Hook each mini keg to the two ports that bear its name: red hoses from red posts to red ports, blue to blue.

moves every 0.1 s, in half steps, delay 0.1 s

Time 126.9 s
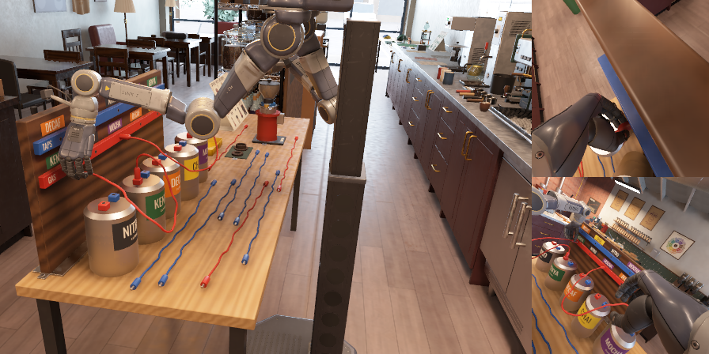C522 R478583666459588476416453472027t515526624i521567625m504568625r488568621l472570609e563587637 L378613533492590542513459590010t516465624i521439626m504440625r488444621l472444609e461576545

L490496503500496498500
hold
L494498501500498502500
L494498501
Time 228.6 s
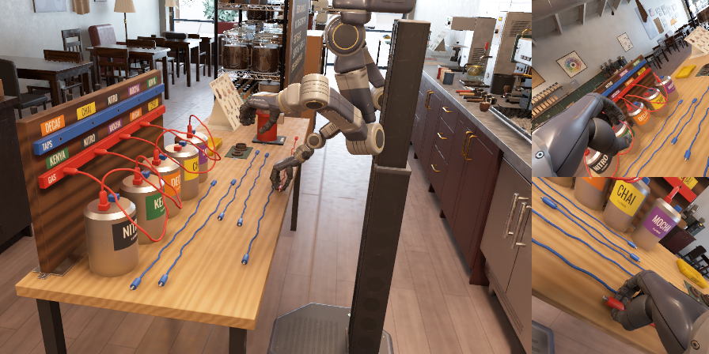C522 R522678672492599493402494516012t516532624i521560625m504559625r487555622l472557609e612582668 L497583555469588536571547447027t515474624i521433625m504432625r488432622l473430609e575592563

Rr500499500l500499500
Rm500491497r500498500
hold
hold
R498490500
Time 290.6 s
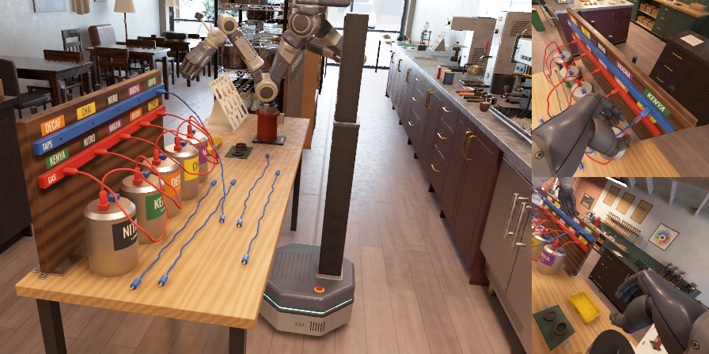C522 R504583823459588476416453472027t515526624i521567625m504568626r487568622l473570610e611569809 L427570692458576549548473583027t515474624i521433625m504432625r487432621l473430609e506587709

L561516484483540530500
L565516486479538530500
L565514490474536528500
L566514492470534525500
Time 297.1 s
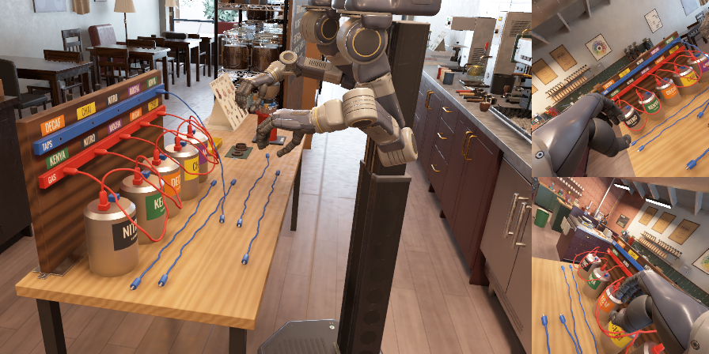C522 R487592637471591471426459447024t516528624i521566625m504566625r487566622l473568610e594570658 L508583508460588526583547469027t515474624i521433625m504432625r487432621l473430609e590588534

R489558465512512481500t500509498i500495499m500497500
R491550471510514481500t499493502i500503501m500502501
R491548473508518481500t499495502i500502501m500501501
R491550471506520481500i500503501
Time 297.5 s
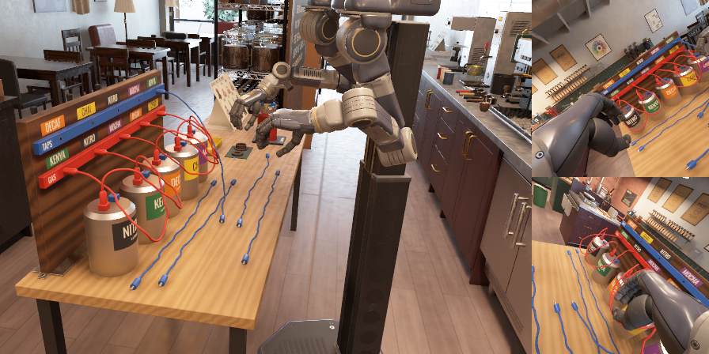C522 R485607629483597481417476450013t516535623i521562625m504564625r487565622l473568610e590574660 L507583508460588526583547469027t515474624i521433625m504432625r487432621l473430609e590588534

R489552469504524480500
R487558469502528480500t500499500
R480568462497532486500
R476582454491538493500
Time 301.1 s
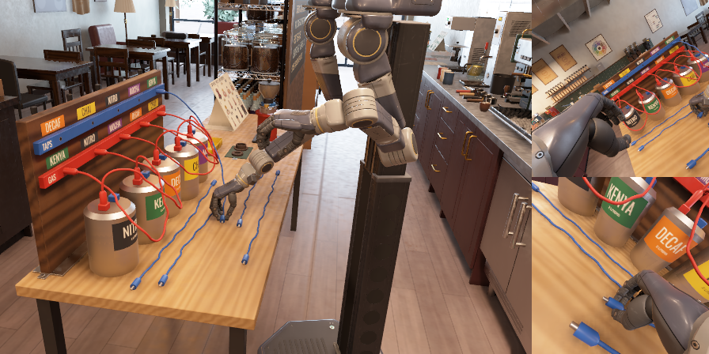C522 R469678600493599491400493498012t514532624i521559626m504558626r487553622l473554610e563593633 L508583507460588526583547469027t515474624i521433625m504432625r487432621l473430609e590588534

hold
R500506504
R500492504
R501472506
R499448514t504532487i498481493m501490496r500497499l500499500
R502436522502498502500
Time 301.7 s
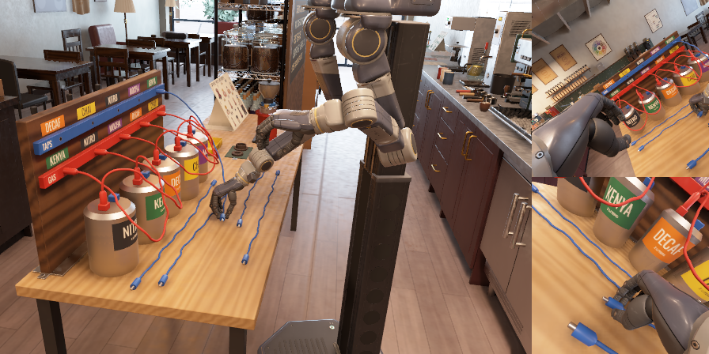C522 R469675601493599491400493498011t514532624i522559626m504558625r487553623l473554610e564593634 L507583507460588526583547469027t515474624i521433625m504432625r487432621l473430609e590588534

R501428516507494505500
R502426504509488509500
R501428488515482515500t503529489i500481493r501497499l500499500
R500430474520478520500t503526490i501482493m500491496
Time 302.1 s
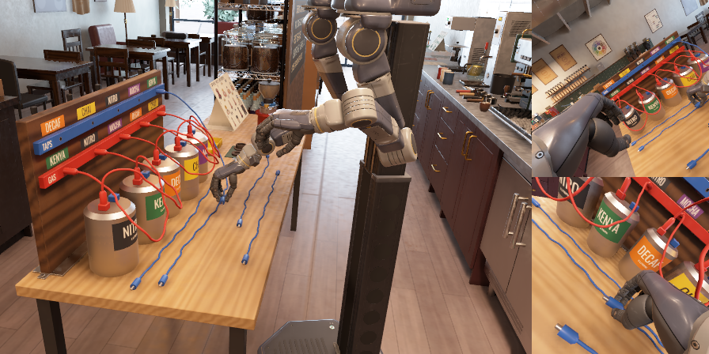C522 R469660604489599495401489493011t515533624i519559627m504558626r487553622l473553610e571591635 L507583508460588526583547469027t515474624i521433625m504432625r487432621l473430609e590588534

R499434466520476520500t503524491i501484494
R499436462520476518500t503526491i500483494
R499436462520476518500t503529489i498482493m501491496
R499436462520474518500t503532487i497480492m501490496l500499500
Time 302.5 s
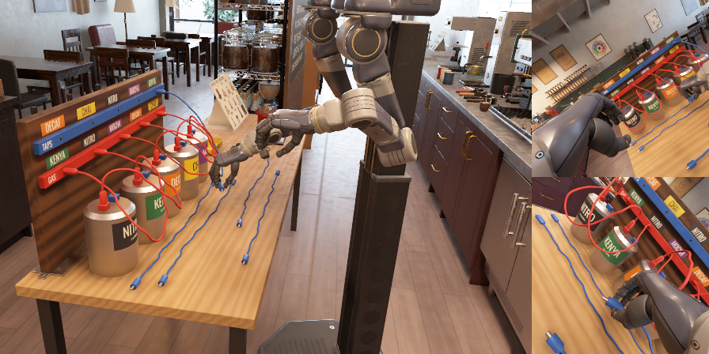C522 R468645597475597507406477473011t515532625i522559627m503557626r487553623l473552610e574589637 L507583507460588526583547469027t515474624i521433625m504432625r487432621l473430609e590588534

R499438462522474516500
R499438462524474516500r500497499
R499440464523474514500t503532487r500497499
R499442466523476514500t502529489i501481493
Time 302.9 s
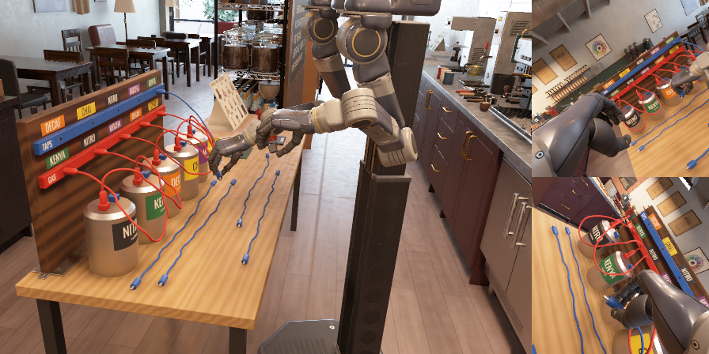C522 R467632590462591515416473454011t515533625i519559627m503557626r487552622l473551610e572590640 L507583507460588526583547469027t515474624i521433625m504432625r487432621l473430609e590588534

R497444468525476514500t502525491i502483494m501492497
R493446470525476512500
R482452476525476512500i500482494l500499500
R466456479525476514500t501526491
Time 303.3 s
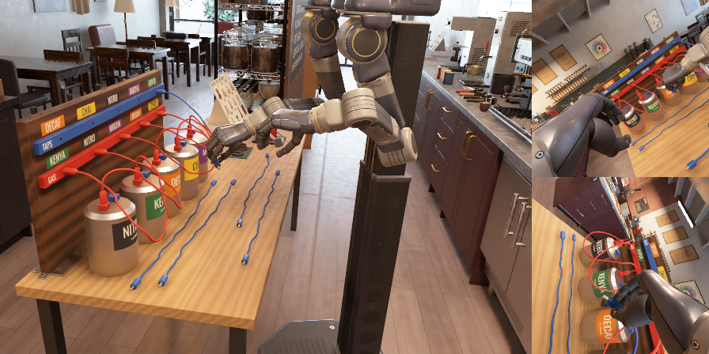C522 R466617582448582524431476432011t516532625i522559627m503557626r487551622l473551610e566592641 L507583507460588526583547469027t515474624i521433625m504432625r487432621l473430609e590588534

R444464485523476514500
R429470490523476514500
R421472495522478516500t501527490m501491496r501497499
R421474497518478516500
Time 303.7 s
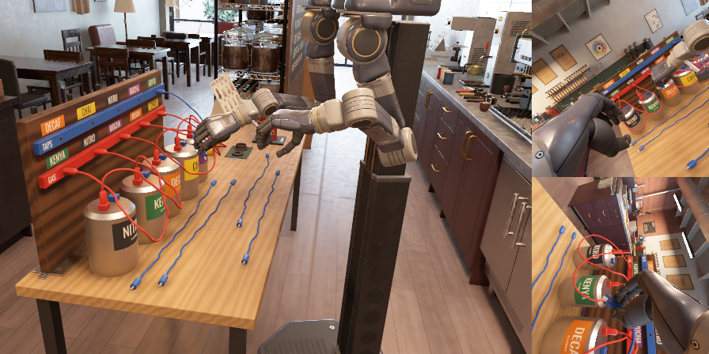C522 R454609578435570528447485416011t516532625i523559627m503557626r487551622l473550610e554595638 L507583507460588526583547469027t515474624i521433625m504432625r487432621l473430609e590588534

R425476497516476517500t502530489i497481493
R430476498516478517500t502531487i497480492m502490495
R430480500514480519500t502533487i497479492
R430486498514478519500t502534486i498478491m501489495l500499500
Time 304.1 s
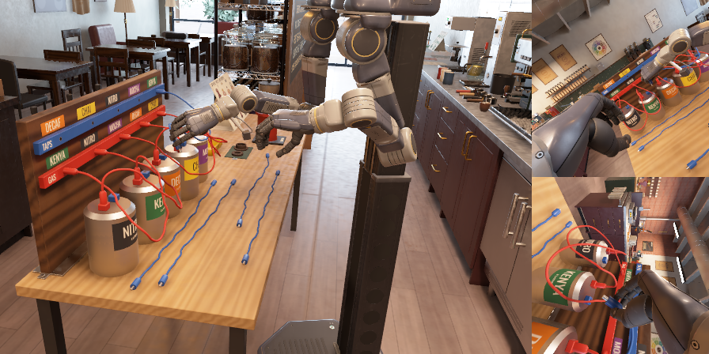C522 R435603577422558525464491407011t517533625i521560627m503557626r487550622l473550610e542596634 L507583507460588526583547469027t515474624i521433625m504432625r487432621l473430609e590588534

R430494498514478519500t502535485i499477491r500498500
R432506500514482521500t501532487i502478492
R442530503512486523500t500534485i504476491
R456550506510492523500
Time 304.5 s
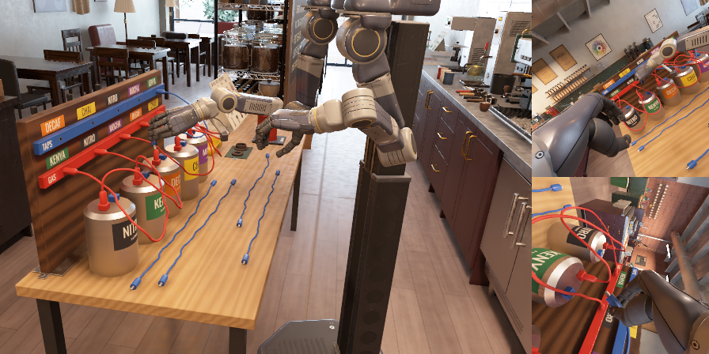C522 R421601576413546518478496403009t520534625i515560627m503555626r488548622l472549610e532595633 L507583507460588526583547469027t515474624i521433625m504432625r487432621l473430609e590588534

R472548507506496518500
R484532503503496512500m502490495
R492516505503498506500
hold
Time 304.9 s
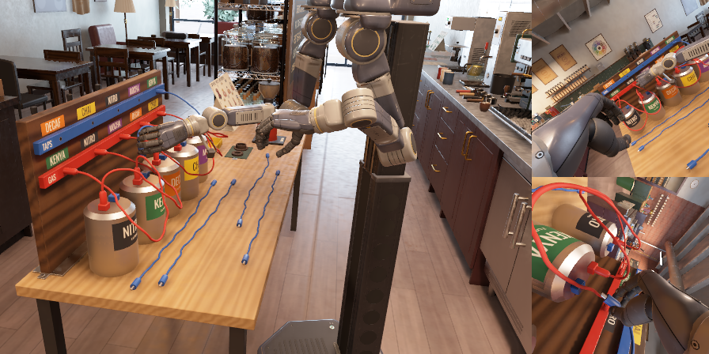C522 R411611577406530515484500401009t521534625i525560628m503554626r487548622l473549610e529594634 L507583507460588526583547469027t515474624i521433625m504432625r487432621l473430609e590588534

hold
hold
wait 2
R504498500
R504496500
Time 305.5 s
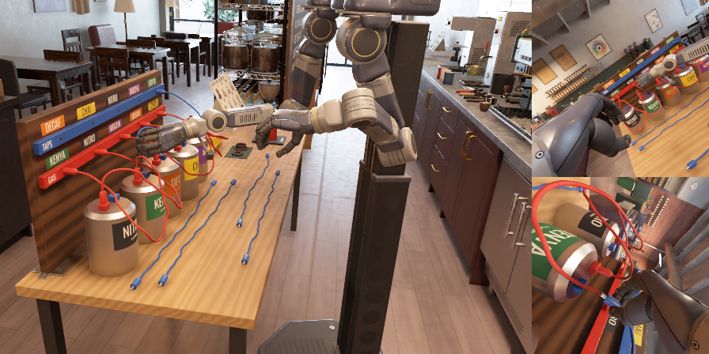C522 R410611578406530515484500401009t521534625i525560628m505555626r487548622l473549610e528594635 L507583507460588526583547469027t515474624i521433625m504432625r487432621l473430609e590588534

hold
hold
hold
R504508500505500512500
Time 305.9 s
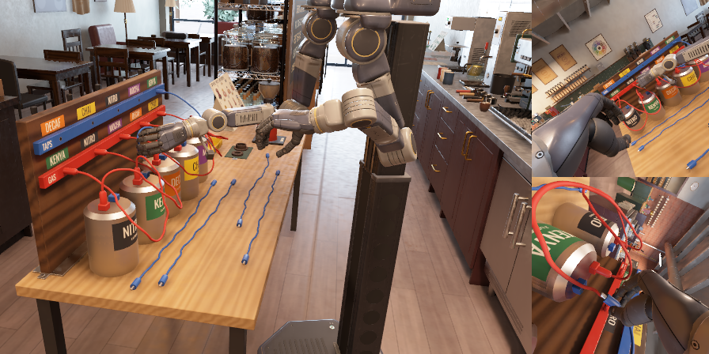C522 R411611577406530515484500401009t521534625i525560628m505555626r487548622l473549610e529594634 L507583507460588526583547469027t515474624i521433625m504432625r487432621l473430609e590588534

R508518499508500523500
R512520499511500527500
R512518499511500527500
R512522499511500527500
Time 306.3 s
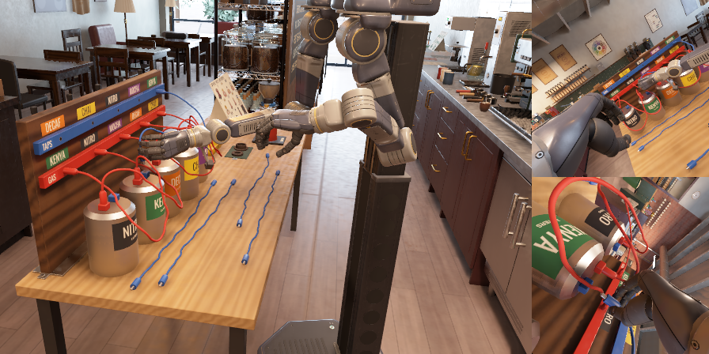C522 R411614577403516517484503401009t521534625i525560628m505555626r487548622l473549610e532595632 L507583507460588526583547469027t515474624i521433625m504432625r487432621l473430609e590588534

R508520499508500525500
R506518501505500514500
R502516502
R502512502
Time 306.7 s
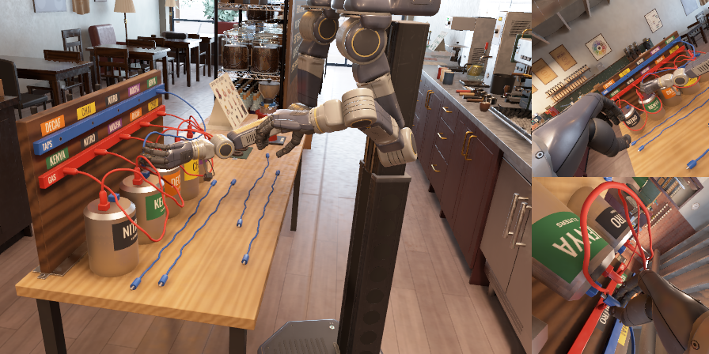C522 R413618577401498517483507402009t521534625i525560628m505555626r487548622l473549610e534595629 L507583507460588526583547469027t515474624i521433625m504432625r487432621l473430609e590588534

R502510502
R502508502
R502508500
R502510502498500500500
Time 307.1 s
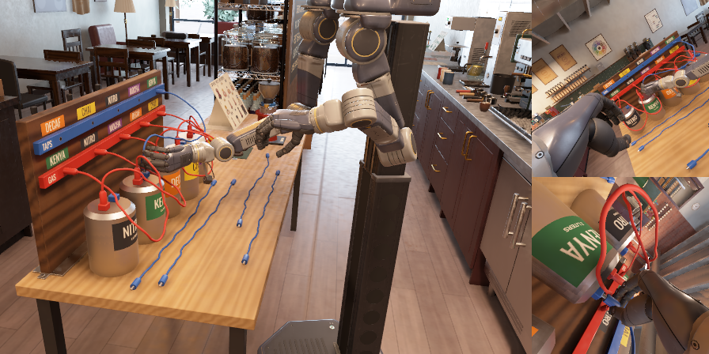C522 R413620577401498517483507402009t521534625i525560628m505555626r487548622l473549610e534595629 L507583507460588526583547469027t515474624i521433625m504432625r487432621l473430609e590588534

R502512502494500501500
R502512502
hold
hold
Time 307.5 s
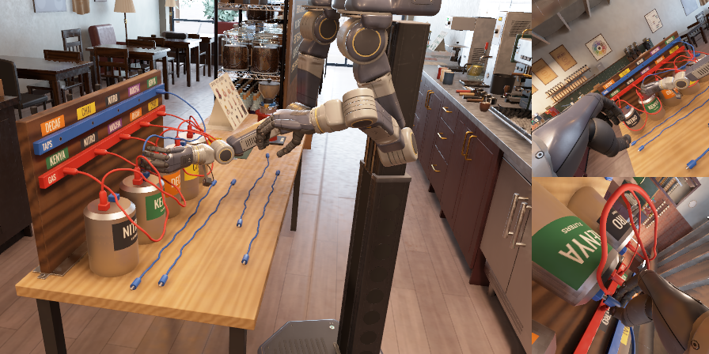C522 R413621577401497517483503402009t520534626i525560628m505555626r487549622l473549610e533595628 L508583507460588526583547469027t515474624i521433625m504432625r487432621l473430609e590588534

Rt502545475i493469486m500486493
R502512504t503548472i493467485m500484492
R502522504494500499500t503549471i494467484
R502528504488500501500i495465484
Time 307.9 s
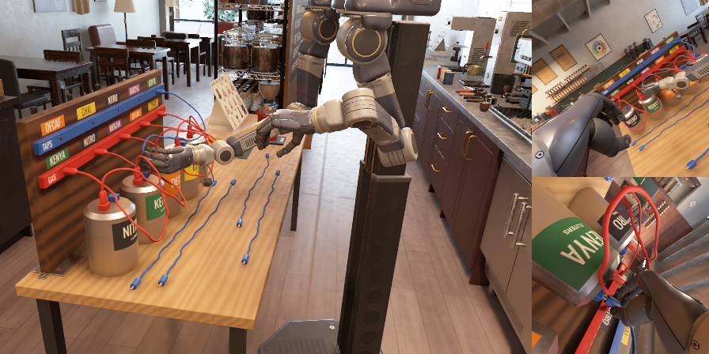C522 R413622577401497517483503401008t517535625i523560628m500555626r487549622l473549610e533595628 L507583507460588526583547469027t515474624i521433625m504432625r487432621l473430609e590588534

R502534504486500499500i496465483
R502538504486500499500t507548471m505483491
R505536506492500497500
R505534506
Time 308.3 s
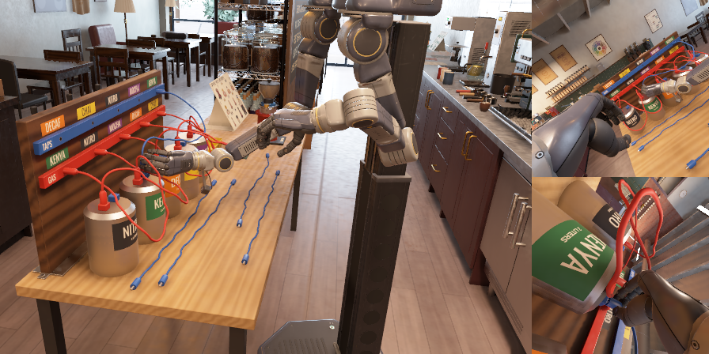C522 R413623577402495517483492402008t513536625i522560628m500558628r487550623l473549610e530594627 L508583508459588526582547469027t515474624i521433625m504432625r487432621l473430609e590588534

hold
hold
hold
hold
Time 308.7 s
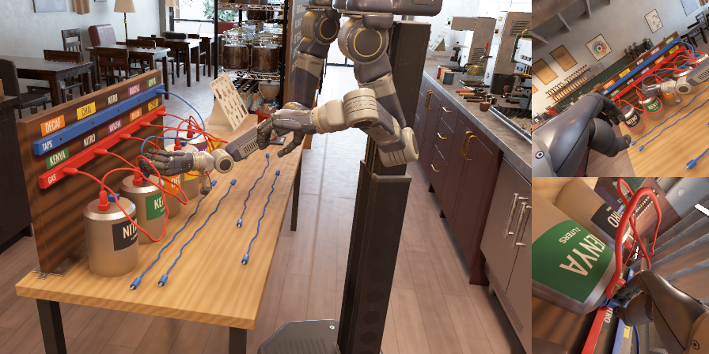C522 R413623577402494517484490402008t513537625i522560628m503560628r488547622l473549610e529594627 L508583507459588526583547469027t515474624i521433625m504432625r487432621l473430609e590588534

R505536508501500490500t510549469i496464482m502478489
R505540508499500490500t510550468i496463482
R507542509497500492500
R507544509
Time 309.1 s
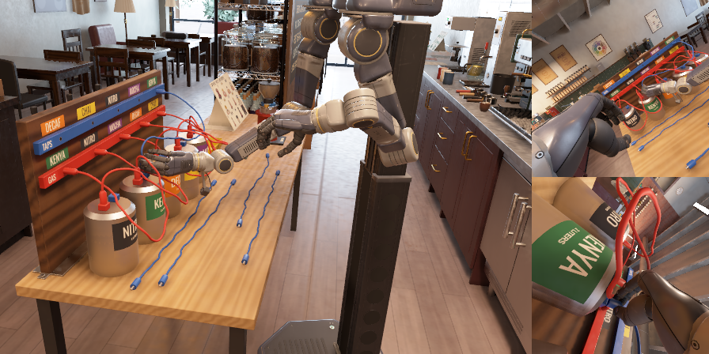C522 R413624577402494517484488402009t512537624i522560628m504561629r488547622l473549610e529594627 L508583507459588526582547469027t515474624i521433625m504432625r487432621l473430609e590588534

Rt511550468i496461481m501475488
hold
hold
R505544512501502488500
R507546511499502488500
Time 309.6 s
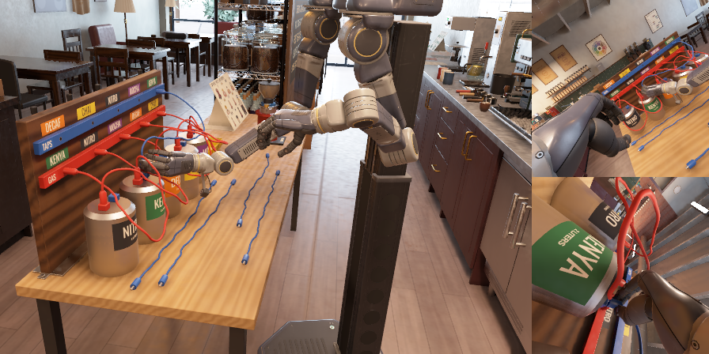C522 R413624577402493517484486402008t511538624i522561628m504562629r488547622l473549610e528594627 L508583507459588526582547469027t515474624i521433625m504432625r487432621l473430609e590588534

R507548511
R507550513501500490500t512549468m501472487
R507550513
hold
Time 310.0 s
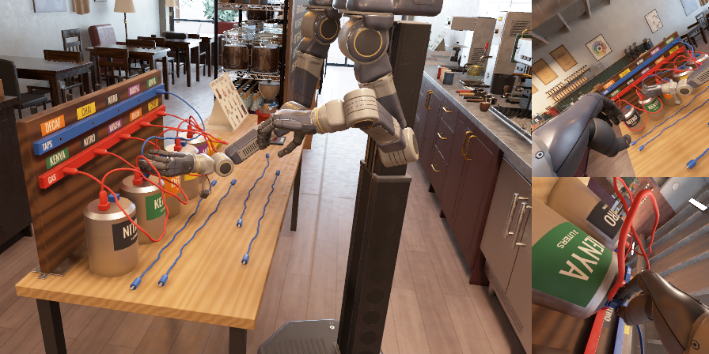C522 R413624577402493517485483403008t510539624i522561628m504563630r488547622l473549610e528594626 L508583507459588526582547469027t515474624i521433625m504432625r487432621l473430609e590588534

hold
hold
R507548513503502488500
R507550513501502488500
hold
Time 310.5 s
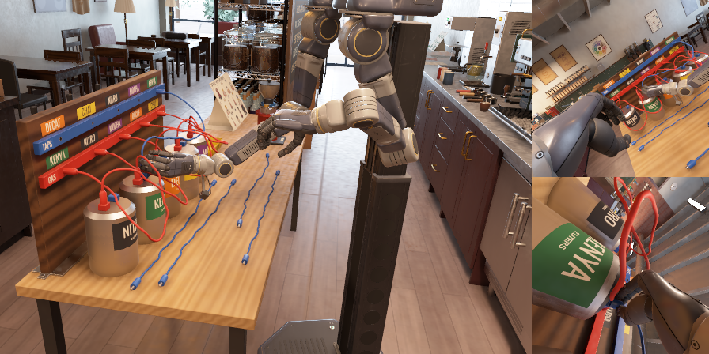C522 R413625577402493516485483403008t508539624i522561628m502564630r488547622l473549610e527594626 L508583507459588526582547469027t515474624i521433625m504432625r487432621l473430609e590588534

R507552513
R507552515503502488500
R507552515503502486500
hold
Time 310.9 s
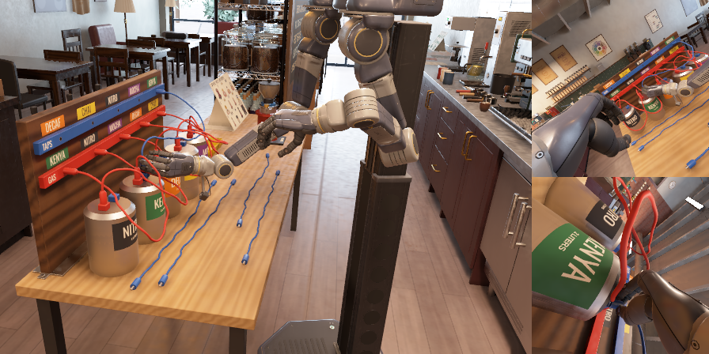C522 R413625577402492517485481403008t508540623i521561628m501564630r488547622l473549610e526594626 L508583507459588526582547469027t515474624i521433625m504432625r487432621l473430609e590588534

hold
R505538512503502490500t514544474i496463483m504472487
R505524508503502494500t513541478i497465485m504473488
R502510504502500496500t512539480i497467486m504474488
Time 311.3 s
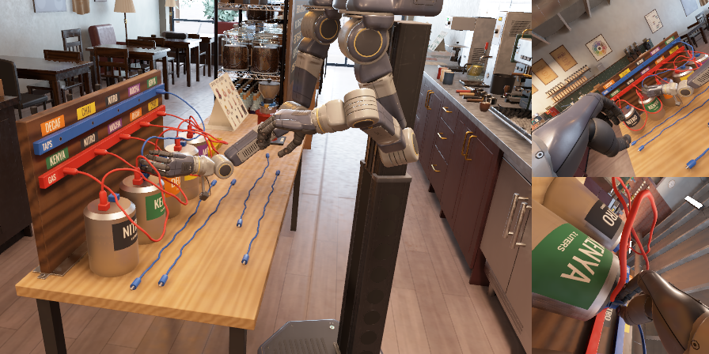C522 R413625577402492517485480403008t508540624i522560628m501564630r488547622l473549610e527594626 L508583507459588526582547469027t515474624i521433625m504432625r487432621l473430609e590588534

R502500502500500498500t511538481i496468487m504475489
R502498504t511538482i497470488m505477490
R502498504t510539482
Rt509539482i496472488
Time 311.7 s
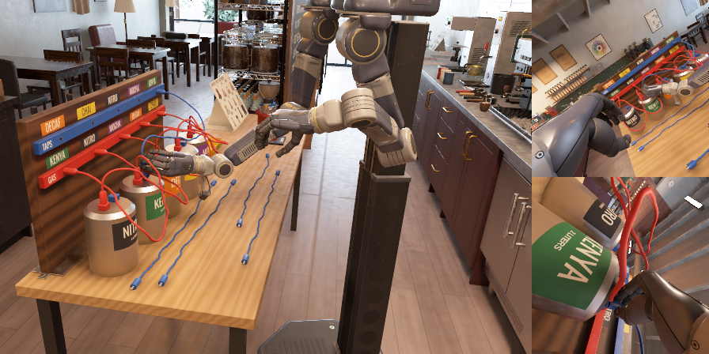C522 R413624577402492517485480403008t510535625i522558627m499558629r488547622l473549610e528594626 L507583507460588526583547469027t515474624i521433625m504432625r487432621l473430609e590588534

Rm506481491
Rt508540483i496473489
R502504504500500500500
R502506504
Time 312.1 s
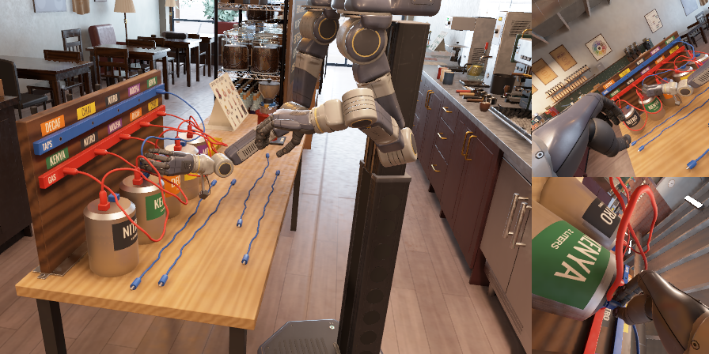C522 R413623577402492517485480403009t512535626i524557628m504559630r488547622l473549610e528594626 L507583507460588526583547469027t515474624i521433625m504432625r487432621l473430609e590588534

hold
hold
hold
R500500502500500500500
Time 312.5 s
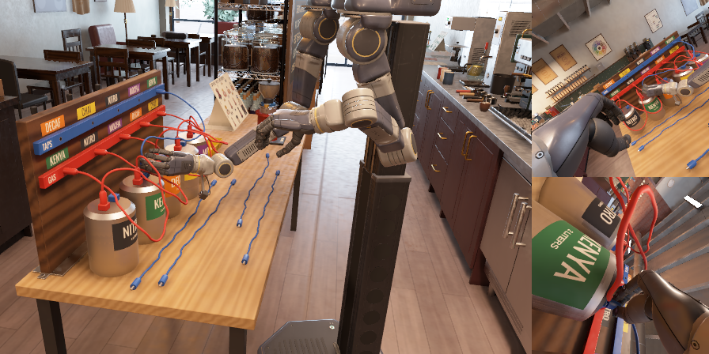C522 R413623577402492517485479403009t512535626i524557628m505559630r488547622l473549610e528594626 L507583507460588526583547469027t515474624i521433625m504432625r487432621l473430609e590588534

hold
hold
hold
R502498502
hold
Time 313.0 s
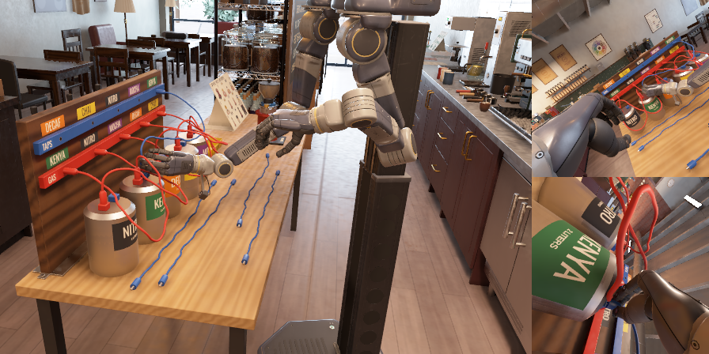C522 R413623577402492517485479403009t512535626i524557627m505559630r488547622l473549610e528594626 L507583507460588526583547469027t515474624i521433625m504432625r487432621l473430609e590588534

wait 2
Rt506538483i495475490m500481491
Rt505526489i496484494m500489493r499505500l499505500
Rt503506496i498498497m499503497r500511500l500511501
Rt503493498i499506497m499509497r499522502l499520501
